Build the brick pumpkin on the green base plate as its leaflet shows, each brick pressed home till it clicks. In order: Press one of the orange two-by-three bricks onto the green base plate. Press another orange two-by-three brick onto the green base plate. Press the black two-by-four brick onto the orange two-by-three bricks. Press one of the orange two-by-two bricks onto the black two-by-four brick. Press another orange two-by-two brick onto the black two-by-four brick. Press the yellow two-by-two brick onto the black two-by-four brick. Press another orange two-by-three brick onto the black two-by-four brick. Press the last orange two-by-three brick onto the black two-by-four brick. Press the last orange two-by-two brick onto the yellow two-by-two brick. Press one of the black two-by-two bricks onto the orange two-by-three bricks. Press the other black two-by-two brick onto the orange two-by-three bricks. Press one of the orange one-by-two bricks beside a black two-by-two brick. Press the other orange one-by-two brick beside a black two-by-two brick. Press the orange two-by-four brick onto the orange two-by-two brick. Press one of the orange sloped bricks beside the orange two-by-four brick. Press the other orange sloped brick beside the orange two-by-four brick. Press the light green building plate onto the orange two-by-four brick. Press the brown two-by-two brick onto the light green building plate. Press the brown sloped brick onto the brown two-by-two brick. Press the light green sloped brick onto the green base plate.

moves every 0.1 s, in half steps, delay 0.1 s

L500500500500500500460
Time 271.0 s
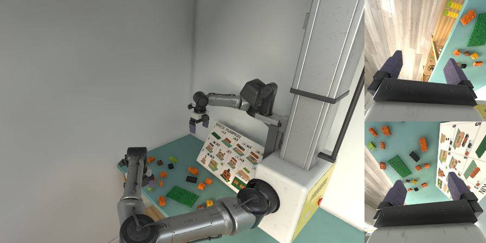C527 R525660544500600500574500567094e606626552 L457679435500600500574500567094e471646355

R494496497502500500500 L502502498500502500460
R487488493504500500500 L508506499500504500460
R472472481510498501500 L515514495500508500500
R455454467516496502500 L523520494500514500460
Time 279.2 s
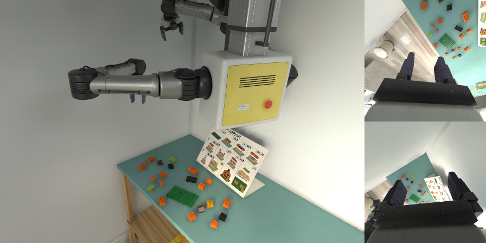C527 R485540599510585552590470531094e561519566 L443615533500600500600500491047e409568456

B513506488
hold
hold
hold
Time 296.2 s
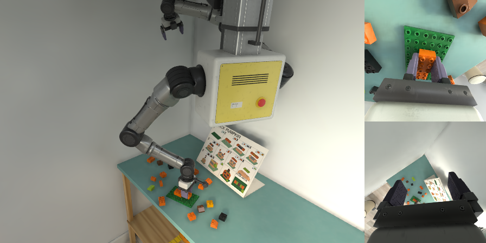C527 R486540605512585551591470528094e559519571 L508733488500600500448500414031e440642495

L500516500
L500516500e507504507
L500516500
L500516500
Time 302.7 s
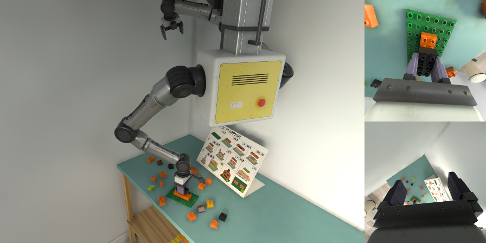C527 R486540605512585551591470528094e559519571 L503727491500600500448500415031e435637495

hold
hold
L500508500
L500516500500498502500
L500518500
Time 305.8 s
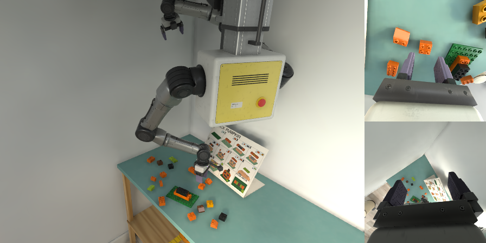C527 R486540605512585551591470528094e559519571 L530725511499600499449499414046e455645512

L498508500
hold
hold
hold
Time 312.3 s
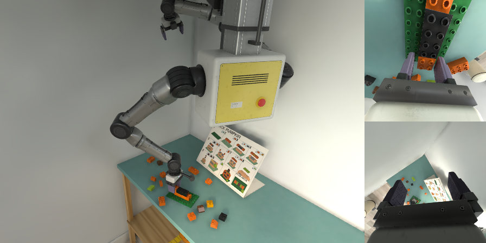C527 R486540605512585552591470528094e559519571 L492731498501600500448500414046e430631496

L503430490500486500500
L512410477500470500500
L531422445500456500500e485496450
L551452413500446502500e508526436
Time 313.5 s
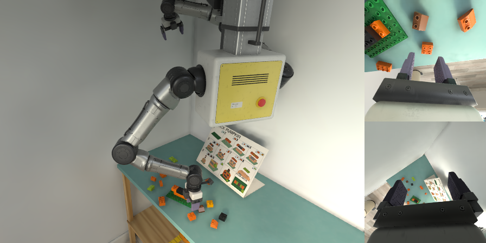C527 R486540605512585551591470528094e559519571 L516722456500600500538500408046e439643461

L498526502
L500508500
hold
hold
L500510500500498500500
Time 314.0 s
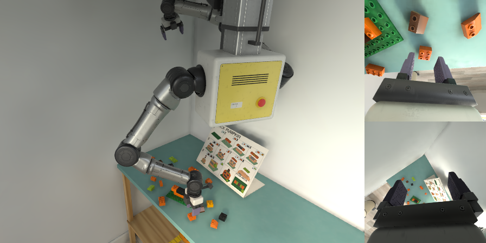C527 R486540605512585551591470528094e559519571 L516727456500600500542500409046e442645460

L500522500
L502538500
L502548500
L500544500
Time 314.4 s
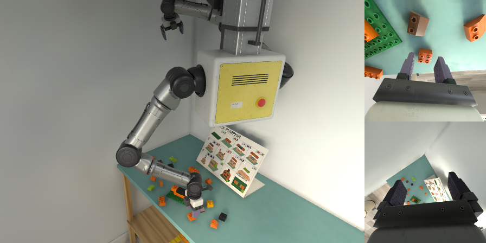C527 R486540605512585551591470528094e559519571 L516731456500600500542500409046e444646460

L500530500
L498514500498498500500
hold
L500500502500500500500
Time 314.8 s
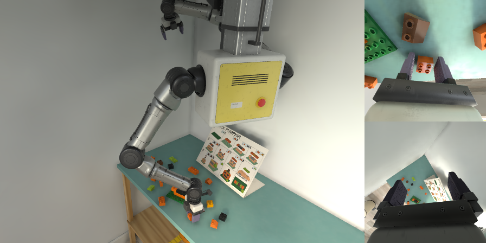C527 R486540605512585551591470528094e559519571 L516738456500600500543500410046e447648461

L500500500500500500460
L500500500500500500460
L500500500500500500460
hold
hold
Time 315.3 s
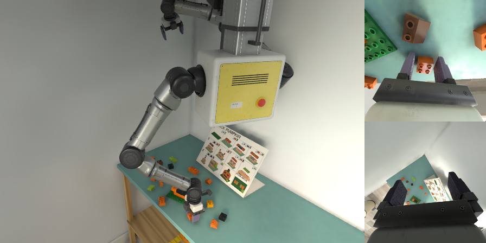C527 R486540605512585552591470528094e559519571 L516738456500600499543500410041e447648461

L500500500500500500464
hold
hold
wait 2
L500482500500504500500
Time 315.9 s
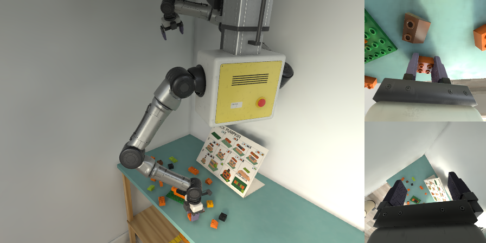C527 R486540605512585552591470528094e559519571 L516738456500600499543500410031e447648461

L499464506500514500500e485492515
L499444526500538500500e476488540
L497434552500564500500e472488566
L497442574500582500500e477488588
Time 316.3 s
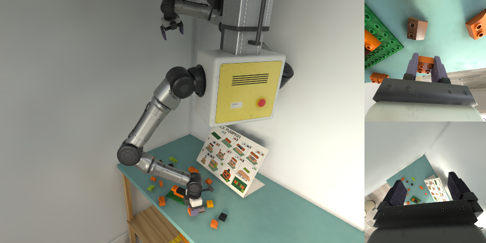C527 R486540605512585552591470528094e559519571 L516729459500600500526500403031e444647464

L496458584500588500500e486488607
L497466594500586500500
L497470592500578500500
L497490568500556500500
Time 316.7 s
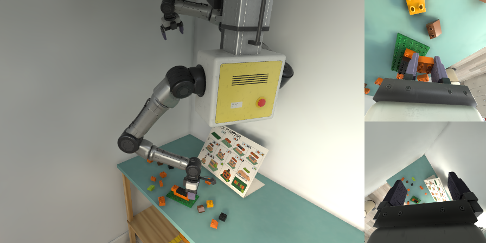C527 R486540605512585552591470528094e559519571 L515720477500600500467500406031e440644484

L498514538500530500500
L501524512
L500520504500502500500
L500512500
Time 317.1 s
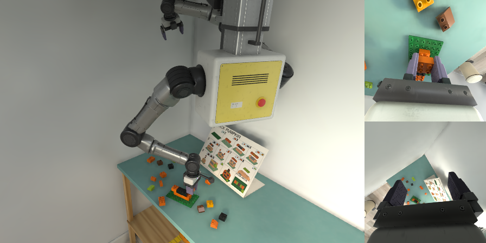C527 R486540605512585552591470528094e559519571 L515722484500600500449500414031e441642495

L498508500
hold
hold
hold
L502508500
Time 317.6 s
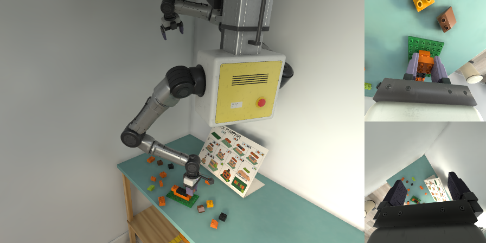C527 R486540605512585551591470528094e559519571 L515724484500600500449500414031e442643495

L502514500
L502520500
L498520500
L498520502
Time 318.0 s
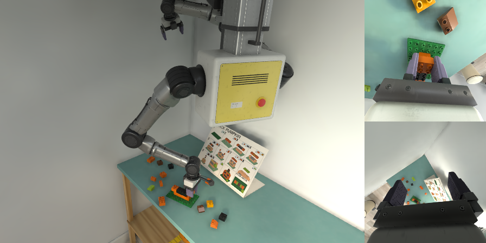C527 R486540605512585551591470528094e559519571 L515727484500600500449500414031e443643495

L498518502
L500516502
L500514500
L500512500
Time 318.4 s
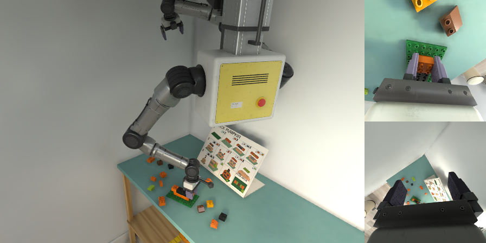C527 R486540605512585551591470528094e559519571 L515730485500600500449500414031e444644494

L500512500
hold
L500508500500500500500
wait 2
L500504500500500500511
L500500500500500500515
hold
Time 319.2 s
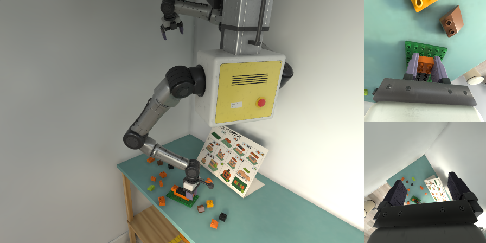C527 R486540605512585551591470528094e559519571 L515731485499600500449499414031e445645494

hold
hold
hold
hold
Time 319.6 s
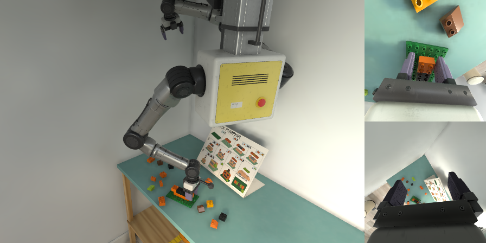C527 R486540605512585551591470528094e559519571 L515731485500600500449500414046e445645494

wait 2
L500484500
L502466498500498500500
L515440495500484500500
L535426489500466500500
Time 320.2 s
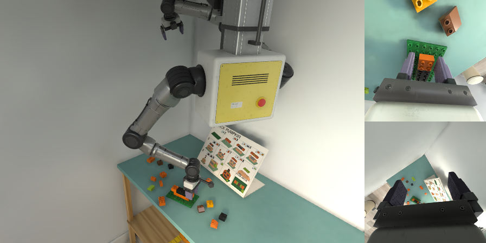C527 R486540605512585552591470528094e559519571 L515728484500600500449500414046e443644494

L573444477500448500500
L600478467500436500500
L606516466500436500500
L585540472500444500500
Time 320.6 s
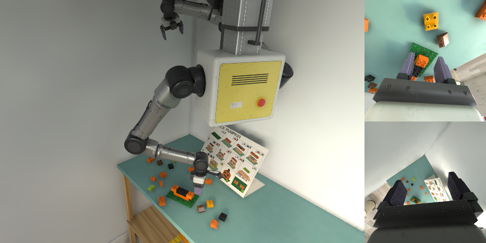C527 R486540605512585551591470528094e559519571 L528717480500600499480499402046e449650486

L548546485500464500500
L521538494500482498500
L504522500
hold
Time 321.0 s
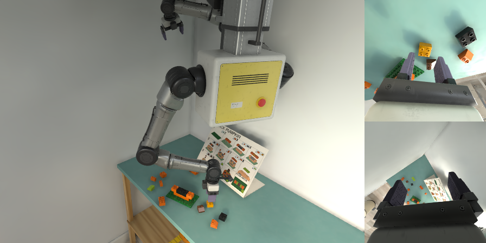C527 R486540605512585551591470528094e559519571 L540725476500600499508499400046e461656478

hold
hold
L498510500
L498522500
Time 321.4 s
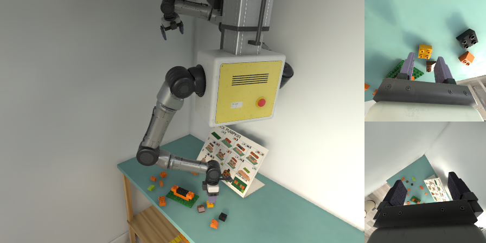C527 R486540605512585551591470528094e559519571 L540726477501600499508499400046e461657478

L500540500
L500548500
L500544500
L500530500e511504507
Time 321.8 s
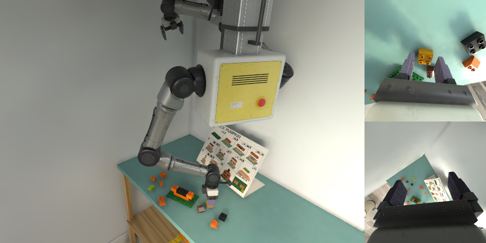C527 R486540605512585551591470528094e559519571 L539734477500600499508499400046e463657478

hold
L500504502
hold
L500500500500500502460
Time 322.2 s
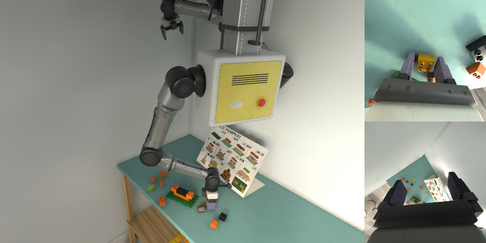C527 R486540605512585552591470528094e559519571 L540737477501600499508499400046e465658479

L500500500502500502460
L500500500500500500460
L498500498500500500460
L500500500500500500466
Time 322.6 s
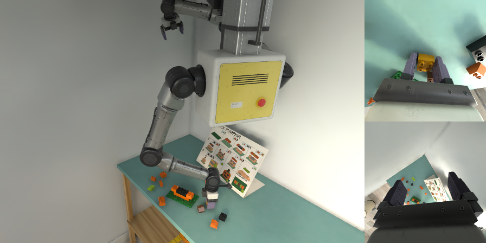C527 R486540605512585551591470528094e559519571 L540738477500600500508500400034e465658478

hold
hold
hold
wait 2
L498482500500502500500
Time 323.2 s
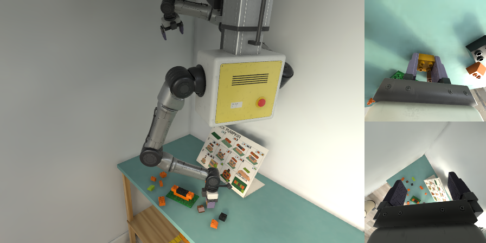C527 R486540605512585552591470528094e559519571 L540738477500600500508500400031e465658478

L492460503500508500500
L464440515500524500500
L431434529500538500500
L397442544500552500500
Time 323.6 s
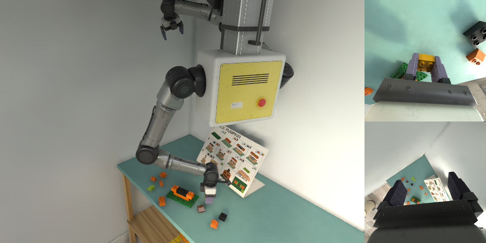C527 R486540605512585551591470528094e559519571 L535729478500600500497500400031e460656480

L381454549500560500500e395426564
L379462550500558500500
L387470547500550500500
L419492530500534500500
